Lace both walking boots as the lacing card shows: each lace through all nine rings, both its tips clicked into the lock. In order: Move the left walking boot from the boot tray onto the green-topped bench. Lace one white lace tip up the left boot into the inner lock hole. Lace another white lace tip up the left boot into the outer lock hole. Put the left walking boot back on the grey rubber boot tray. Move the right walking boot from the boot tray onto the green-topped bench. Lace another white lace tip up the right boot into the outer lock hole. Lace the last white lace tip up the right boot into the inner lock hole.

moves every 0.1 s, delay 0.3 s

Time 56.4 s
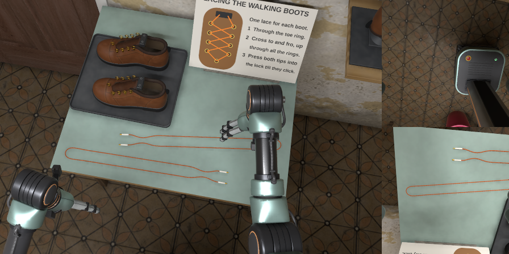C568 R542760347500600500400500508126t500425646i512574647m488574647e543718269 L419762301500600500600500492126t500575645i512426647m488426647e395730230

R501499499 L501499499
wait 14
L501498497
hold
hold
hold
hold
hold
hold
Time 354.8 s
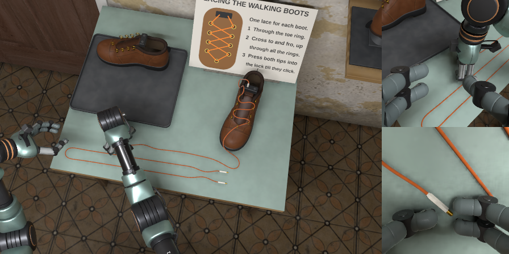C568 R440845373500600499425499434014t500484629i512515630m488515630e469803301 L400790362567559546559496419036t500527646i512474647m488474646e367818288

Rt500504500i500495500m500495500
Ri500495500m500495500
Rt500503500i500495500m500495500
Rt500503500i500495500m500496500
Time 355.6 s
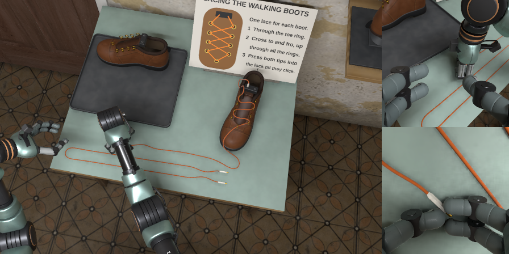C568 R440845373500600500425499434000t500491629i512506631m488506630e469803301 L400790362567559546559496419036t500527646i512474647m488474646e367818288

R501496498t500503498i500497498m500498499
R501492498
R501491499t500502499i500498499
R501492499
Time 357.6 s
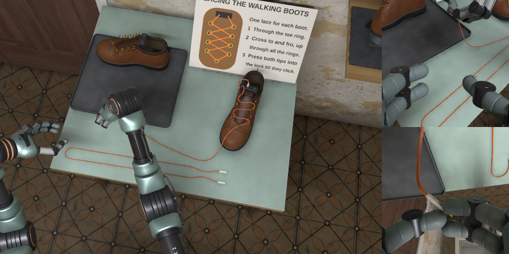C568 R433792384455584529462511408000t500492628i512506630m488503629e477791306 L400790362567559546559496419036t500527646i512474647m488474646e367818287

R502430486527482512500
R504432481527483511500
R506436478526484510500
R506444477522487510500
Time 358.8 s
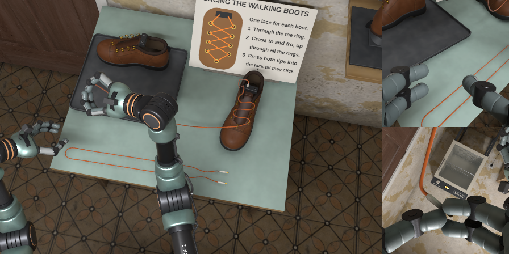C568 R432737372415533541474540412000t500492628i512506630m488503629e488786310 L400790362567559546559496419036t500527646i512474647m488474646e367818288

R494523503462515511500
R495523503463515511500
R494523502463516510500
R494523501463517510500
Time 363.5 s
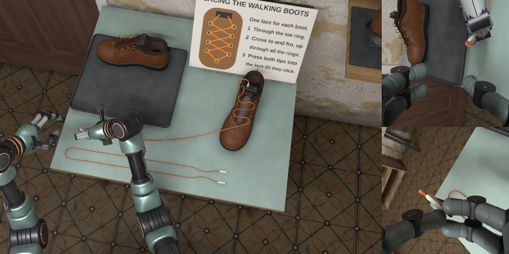C568 R415807369430570516569560541000t500492629i512506630m488503629e472812297 L397786370544564563490573433036t500527646i512474647m488474646e376815290

L500500500
hold
hold
hold
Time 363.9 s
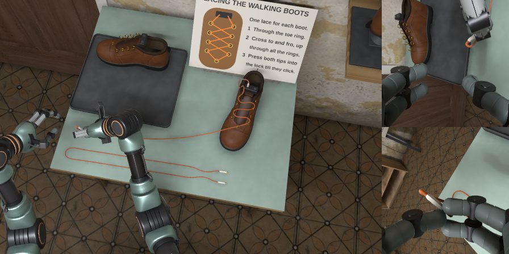C568 R415805369430570516569560541000t500492629i512506630m488503629e472809297 L397783370544564563490573433036t500527646i512474647m488474646e376812289

hold
B501498498
B503492488
B505483473
B508472457
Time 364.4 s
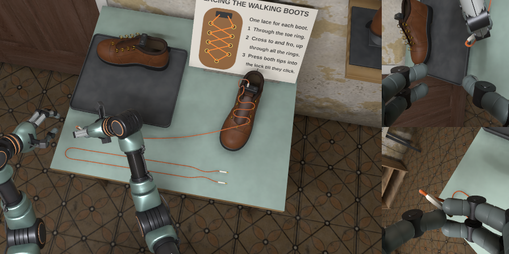C568 R415804369430570516569560541000t500492629i512506630m488503629e472809297 L397783370544564563490573433036t500527646i512474647m488474646e376812289

B511463444
B513455433
B513453429
B513452426
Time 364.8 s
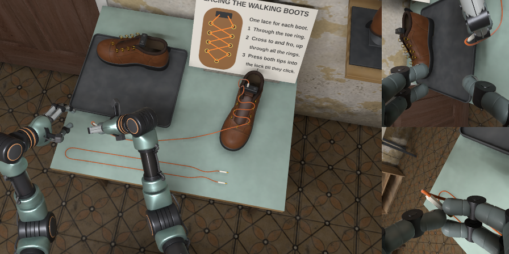C568 R437804375432570522573559535000t500492629i512506630m488503629e492809297 L419783376550563559484574434036t500527646i512474647m488474646e396812301

L500497497 B512455429
B511458435
B510465446
B508473457
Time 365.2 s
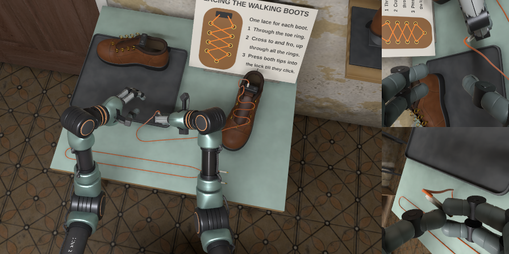C568 R492805380438570536578560519000t500492629i512506630m488503629e529809292 L475783385561564547470573439036t500527646i512474647m488474646e436812316

B505484474
hold
hold
hold
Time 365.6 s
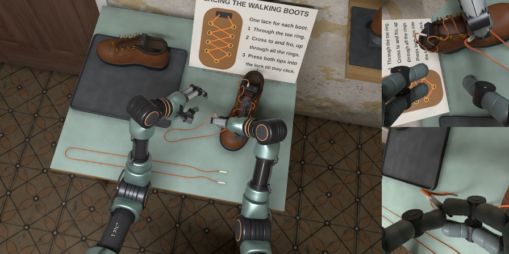C568 R531805376443569544580560507000t500492629i512506630m488503629e551809285 L515783384567564538461573444036t500527646i512474647m488474646e461812321

hold
hold
hold
hold
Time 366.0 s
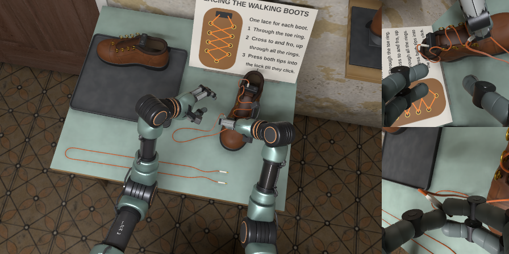C568 R531804375444570545580560507000t500492629i512506630m488503629e551809285 L515783384567564537462574444036t500527646i512474647m488474646e461812321

hold
hold
hold
R502499494500499499500 L503501496
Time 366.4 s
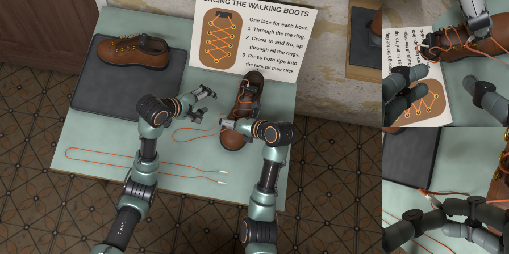C568 R531804375444570545580560507000t500492629i512506630m488503629e551809285 L515783384567564537461573444036t500527646i512474647m488474646e461812321

R503498490 L506505492
R505497485501498498500 L511509487501499499500
R506496484501497497500 L515512483
R505497487501497497500 L517514482
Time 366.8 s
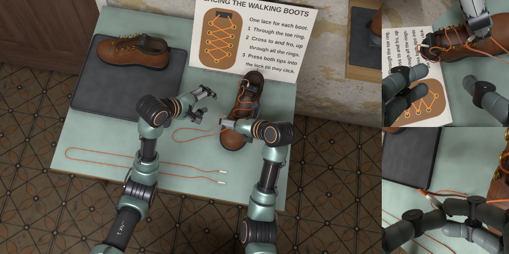C568 R531804375444570544580559507000t500492629i512506630m488503629e551809285 L516783383567564537461573444036t500527646i512474647m488474646e461812320

R503498493 L517515484500499501500
L515515489499499502500
R500499498 L514513494498500503500
L512511498498500504500
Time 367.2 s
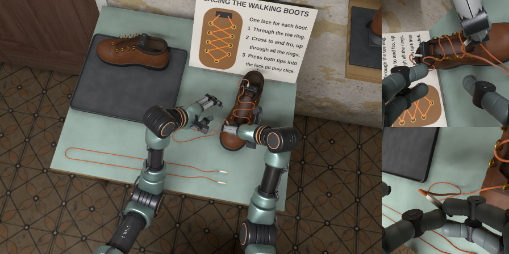C568 R533804369445572543582556511000t500492629i512506630m488503629e551812284 L522789376568563539463574444036t500527646i512474647m488474646e469820312

L511510499498500504500
L508507500498500503500
L505504500499500502500
hold
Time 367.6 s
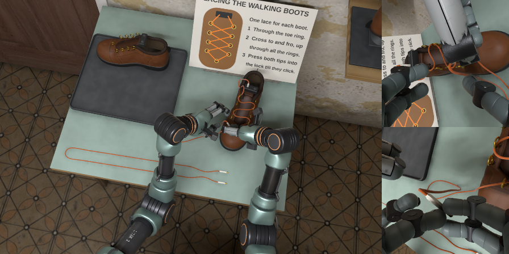C568 R534804369445572543582556511000t500492629i512506630m488503629e551812284 L526794374565566538460572443036t500527646i512474647m488474646e474820309

hold
hold
hold
hold
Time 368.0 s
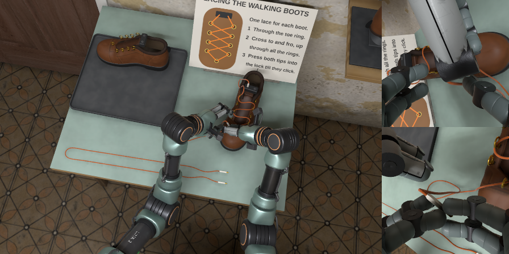C568 R533804369445572543582556511000t500492629i512506630m488503629e551812284 L529797374563569536458569442036t500527646i512474647m488474646e477820307

hold
hold
Lt500492500i500508500m500507500
L500499499501500501500t500498500i500501500m500501500
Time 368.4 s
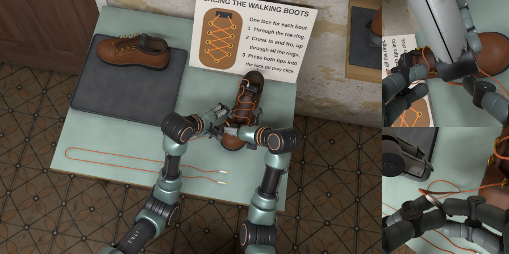C568 R533804369445572543582556511000t500492629i512506630m488503629e551812284 L529797374563569537458569442036t500527646i512474647m488474646e477820307

L500499499502501501500t500495499i500504499m500503500
L501499498t500494500i500506500m500504500
Lt500495500i500505500
L500499499501500500500t500496500i500504500m500504500
Lt500495500i500505500m500505500
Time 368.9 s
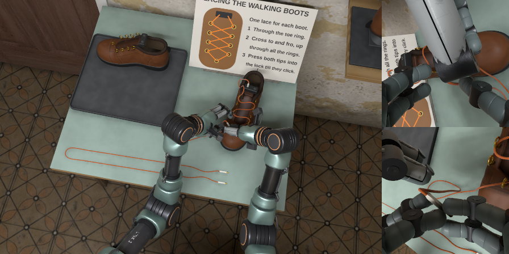C568 R533804369445572543582556511000t500492629i512506630m488503629e551812284 L529797374562569537457570443025t500521645i512479646m488478646e477820307

Lt500495500i500505500
Lt500495500i500505500m500505500
Lt500495500i500505500m500505500
Lt500495500i500505500m500505500
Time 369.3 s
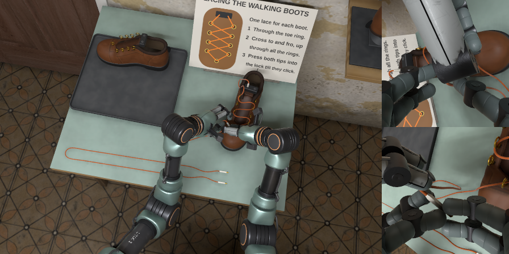C568 R533804369445572543582556511000t500492629i512506630m488503629e551812284 L529797374562568538457570444013t500515645i512485647m488484646e478820307

Lt500495500i500505500m500505500
Lt500495500i500505500m500505500
Lt500495500i500505500m500505500
Rt500501500i500499500 Lt500495500i500506500m500505500
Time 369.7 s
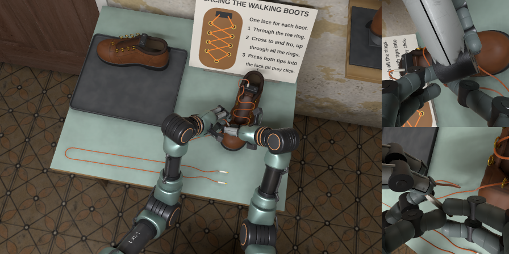C568 R533804369445572543582556511000t500492629i512506630m488503629e551812284 L529797374562568538457570444002t500509645i512491647m488489647e478820307

Rt500499500i500501500m500501500 Lt500494500i500506500m500505500
Rt500497500i500502500m500502500 Li500507499m500506499
Rt500496500i500504500m500504500 Lt500498499m500507499
Rt500496500i500505500m500505500 Lt500493497i500507497m500505498
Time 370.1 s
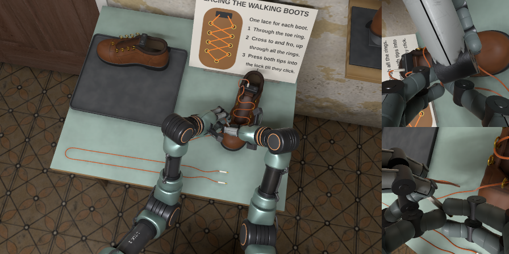C568 R533804369445572543582556511000t500492629i512506630m488504629e551812284 L529797374562568538457570444000t500506647i512494648m488492648e478820307

Rm500506501 Lt500490495i500509496m500507497
Ri500503500m500505501 Lt500491497i500507497m500505498
Lt500492497
Rm500502501
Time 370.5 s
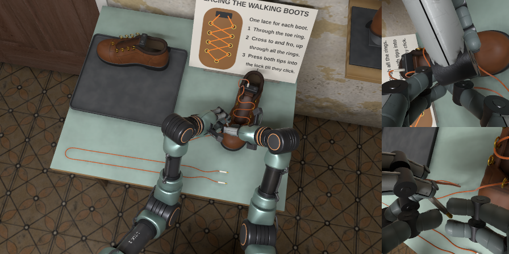C568 R533804369445572543582556511005t500488629i512511630m488509629e551812284 L529797374562568538457570444000t500505647i512496648m488495648e478820307

Lm500505498
R502499497
R505499495 L501497498498500499500
R510501493501499498500 L502492497494498494500
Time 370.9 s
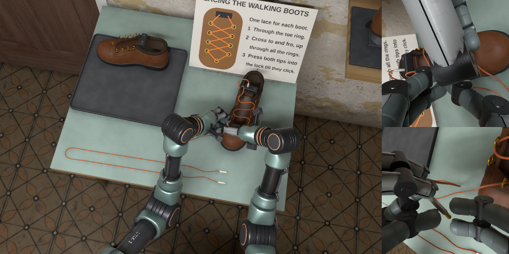C568 R533804369445572543582556511008t500487629i512512630m488512630e551812284 L529797374562568538457570444000t500505647i512496648m488495648e478820307

R516503492503498495500 L503486497490496489500
R523505493505496491500 L504481497486494484500
R529507495508494487500 L506477496483493480500
R533509497509492484500 L507475495481492479500
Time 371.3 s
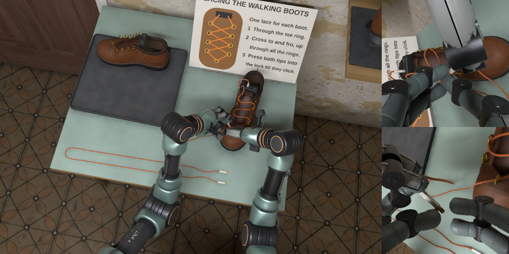C568 R536804367446572543583554512008t500487629i512512630m488512630e552813283 L530795374565567535461569439000t500505647i512496648m488495648e477819308

R534510497510492483500 L507475495481492478500
R534510497511492482500 L507475495480492478500
R534510497511492482500 L507476495480492478500
R533508498510492483500 L507475495481492478500
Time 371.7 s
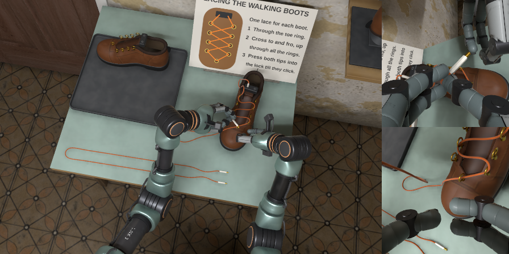C568 R549808365457577547590535524008t500487629i512512630m488512630e556816281 L533786372578557526486557419000t500505647i512496648m488495648e472817312

R533505499509493484500 L507476495481492478500
R529495503508494487500 L508476494480492478500
R525481507507496491500 L508475494480492478500
R520466512505498495500 L508474494481491477500
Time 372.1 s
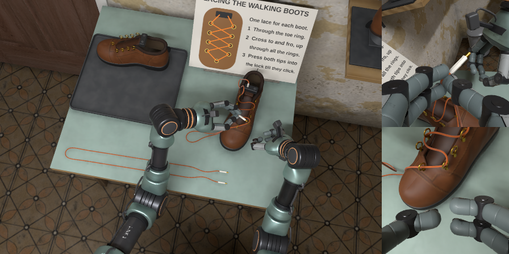C568 R563812364471579554592508538008t500487629i512512630m488512630e561820278 L536775370590538522510531406000t500505647i512496648m488495648e468818314

R516459514504499498500 L507475494481491478500
R510464511 L507476494481492478500
R506473508502500501500 L508474494481492478500
R503486503 L507470493485493481500
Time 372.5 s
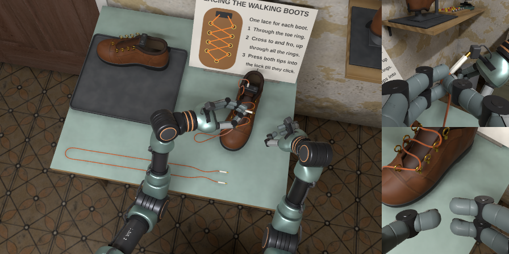C568 R574801368478578559590493543008t500487629i512512630m488512630e569812281 L540764368595515526527493404000t500505647i512496648m488495648e470821311

L505463492489495485500
R500499499 L503456491494496489500
L501450490498497492500
L501448490499497494500
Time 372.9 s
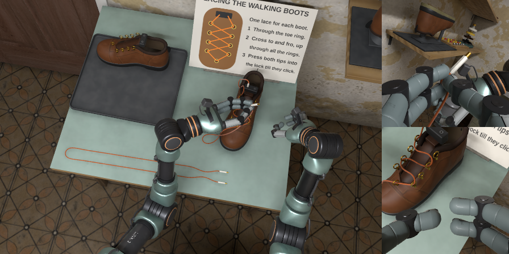C568 R576794370477576560590493543008t500487629i512512630m488512630e572807283 L542751366594497534530463412000t500505647i512496648m488495648e477821306

L501447490500497494500
L501447489500497494500
L500449490500498495500
L500453491500498495500
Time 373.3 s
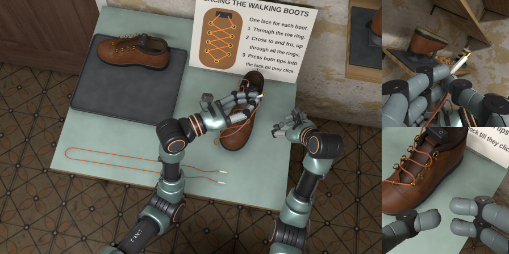C568 R576794370477576560590493543008t500487629i512512630m488512630e572807283 L543730362592489538530457415000t500505647i512496648m488495648e483810310

L499463492500498496500
L500475494500499497500
L500486496
L499494499
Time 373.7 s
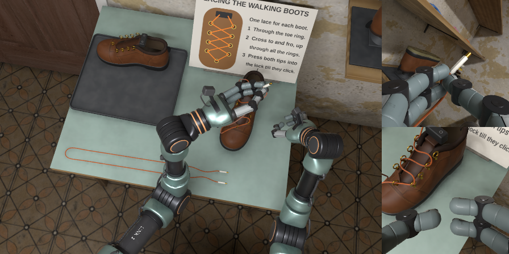C568 R576794370477576560590493543008t500487629i512512630m488512630e572807283 L543713359590483541529455416000t500505647i512496648m488495648e486800313

hold
L499499499
hold
hold
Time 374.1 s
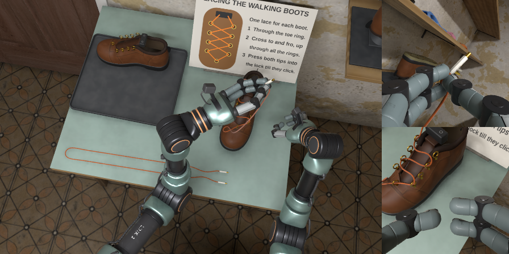C568 R576794370477576560590493543008t500487629i512512630m488512630e572807283 L543708358589482541529454416000t500505647i512496648m488495648e486795314

Rt500499501i500500501
Rt500494507i500507507m500507507
Rt500476516i500526516m500526516
Rt500456517i500542516m500542517
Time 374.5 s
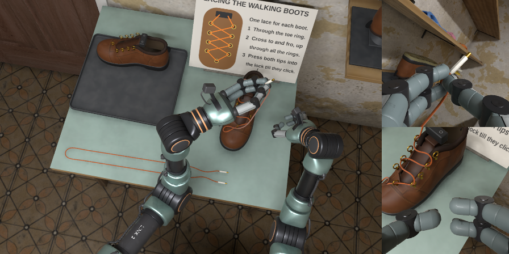C568 R576794370477576560590493543008t500487629i512512630m488512630e572807283 L543708358589482541529454416000t500505647i512496648m488495648e486795314

Rt500450509i500548509m500549509
Rt500463501
Rt500480498i500518499
Ri500509498m500509498
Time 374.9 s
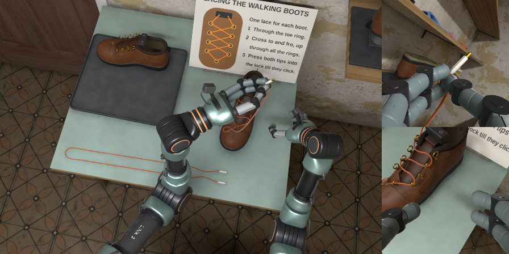C568 R576794370477576560590493543071t500455647i512544648m488544648e572807283 L543708358589482541529454416000t500505647i512496648m488495648e486795314

Rt500496499i500507498m500506498
Rm500505499
Rt500497499
Rt500501500i500498500m500498500
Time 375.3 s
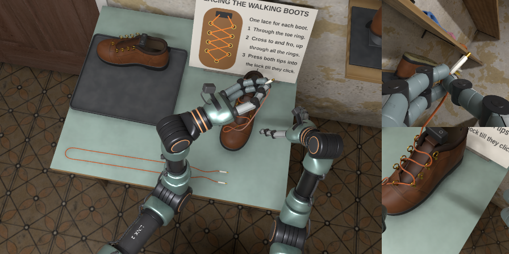C568 R576794370477576560590493543126t500427646i512570647m488571647e572807283 L543708358589482541529454416000t500505647i512496648m488495648e486795314

Rt500511500i500489500m500488500 L495500504500499499500
Rt500513500i500488500m500488500 L488501511500498498500
Rt500511500i500489500m500489500 L477503523500497497500
Rt500508500i500489500m500489500 L466505535500496495500
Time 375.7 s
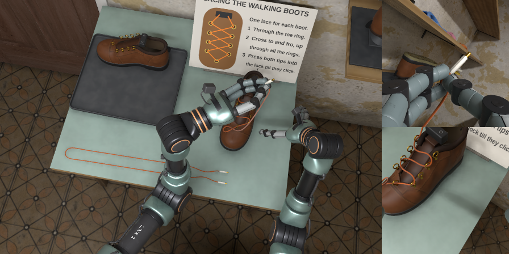C568 R576794370477576560590493543126t500426646i512572647m488572647e572807283 L543708358589482541529454416000t500505647i512496648m488495648e486795314

Rt500506500i500488500m500489500 L458506544500495494500
Rt500505500i500488500m500489500 L456507546500495494500
Rt500506500i500489500m500489500 L455510544500496494500
Rt500507500i500488500m500488500 L454515539500496495500
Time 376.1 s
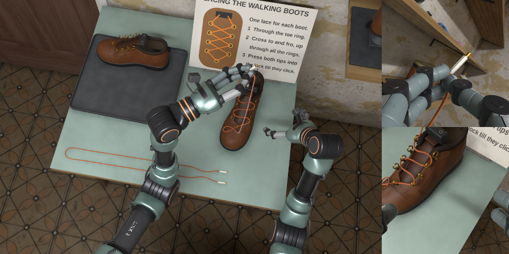C568 R576794370477576560590493543096t500441646i512554647m488554647e572807283 L531710373586476546531452418000t500505647i512496648m488495648e473798322

Rt500508500i500488500m500488500 L452524533
Rt500509500i500488500m500488500 L451531526501499500500
Rt500509500i500488500m500488500 L450537522501500501500
Rt500509500i500488500m500488500 L452539519501500502500
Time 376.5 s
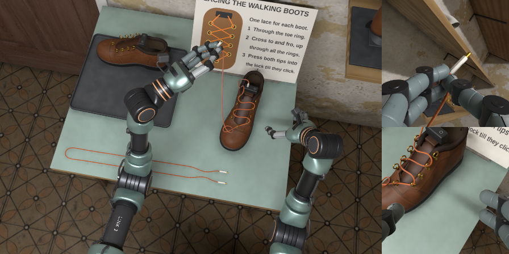C568 R576794370477576560590493543075t500449646i512540647m488541647e572807283 L513716391581471551532449420000t500505647i512496648m488495648e453803327

Rt500509500i500488500m500488500 L459545516501501503500
Rt500511500i500487500m500487500 L469550512501503505500
Rt500512500i500487500m500487500 L478556508500504507500
Rt500513500i500492500m500489500 L485560505500504508500
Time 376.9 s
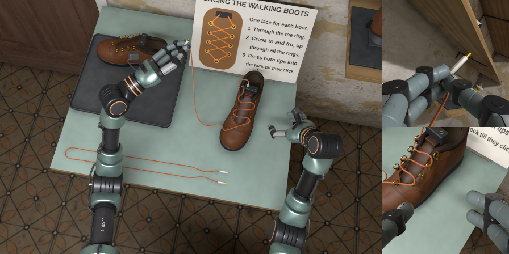C568 R576794370477576560590493543053t500458646i512528647m488529647e572807283 L496731400582473550533451419000t500505647i512496648m488495648e435809326

Rt500513499i500494499m500494499 L491563503500505509500
Rt500514499m500496499 L496562502500506510500
Rt500505499 L506557500500507511500
Rt500503499i500496499m500496499 L517554497498509513500
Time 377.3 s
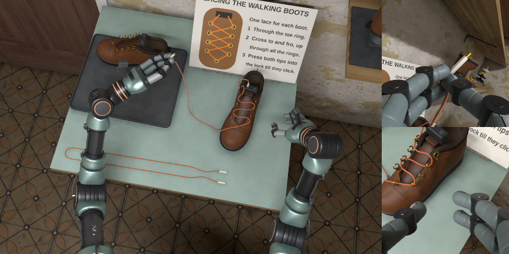C568 R576794370477576560590493543025t500473646i512515647m488515647e572807283 L487755404587481546533455417000t500505647i512496648m488495648e421817320

R498501501499500500500t500504500i500499500m500499500 L528549495497510514500
R494504504497500500500 L535547494496510515500t500492496
R487508509495500501500 L537545493496510515500t500491496i500507497m500506497
R480511513492500501500t500501500i500499500m500499500 L537544493496511515500i500508497
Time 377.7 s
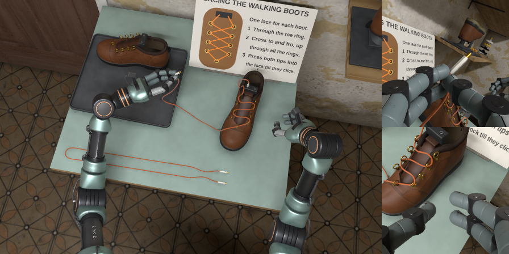C568 R576794370477576560590493543013t500481645i512512646m488511646e572807283 L491780404593496535531459414000t500505647i512496648m488495648e420822316

R474514515491500501500i500500501m500501500 L536542492495512516500t500490495i500508496m500507497
R471516514490500500500t500502500i500499500m500499500 L532537492494512515500t500489495i500509496
R470517512490499499500t500505498i500497499m500497499 L528532490493512514500m500507497
R469516509490499499500t500501500i500501500m500501500 L526528489493512514500
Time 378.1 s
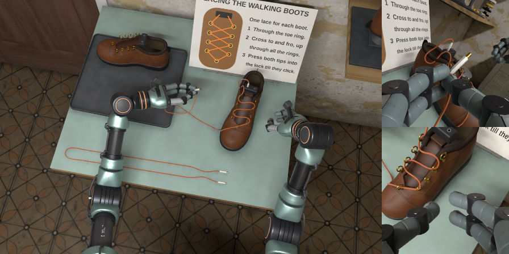C568 R568799376476582551590499544009t500485645i512512646m488511646e566801287 L508802400596520518525461411000t500504647i512496648m488496647e436822318

R469517505490499498500 L524525490493512514500
R469517502490498497500i500502501m500502501 L523524490493512513500t500490495
R472515501492498496500 L522524491493511512500
R477512500493498497500 L520523492495509510500
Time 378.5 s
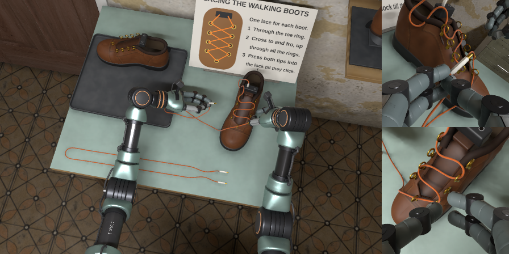C568 R556807381476589538589505544007t500487645i512511646m488511646e558794290 L519816395592540499517458411000t500503646i512496648m488497646e447816322

R486508499496499498500 L515518495497505507500
R494503498498500499500 L510513497t500491496m500504498
L506507499500501501500t500492496i500508496
R499498498 L502503499i500507497
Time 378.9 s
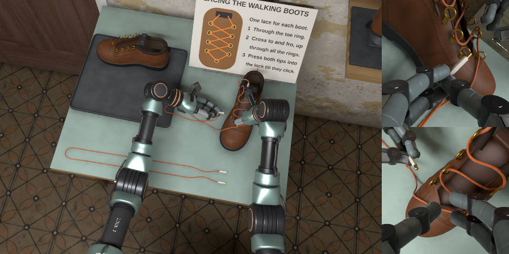C568 R546813382478594528588507546008t500487645i512512647m488512647e553788292 L526826392584552484512453412000t500503646i512496648m488498646e456806325

L501500499t500494497i500506497m500502499
Lt500495498i500506498
hold
hold
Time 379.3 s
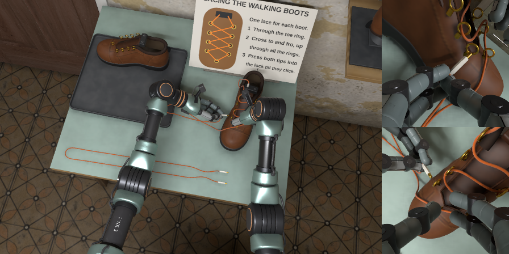C568 R546813382479594527589507546008t500487645i512512647m488512647e552787292 L528828392583552483511453412000t500503646i512496648m488498646e457805325

Lm500502499
hold
hold
hold
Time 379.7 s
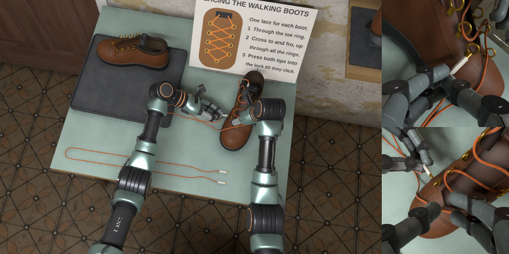C568 R546813382479594527589507546008t500487645i512512647m488512647e552787292 L528828392583552483512453412000t500503646i512496648m488498646e457805325

hold
hold
hold
R499501499501500499500 L500498498501499502500
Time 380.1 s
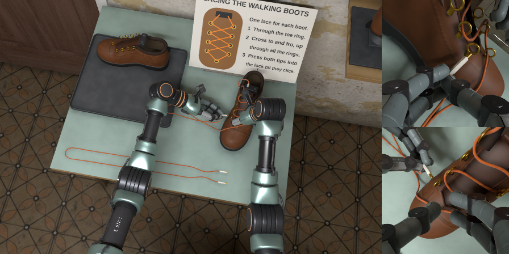C568 R546813382479594527589507546008t500487645i512512647m488512647e552787292 L528828392583552483512453412000t500503646i512496648m488498646e457805325

R497504500502500498500 L500498498502498503500
R496506500503501498500 L502498497503498504500
R496506501503501498500 L503498497504498504500
L505496496503499503500
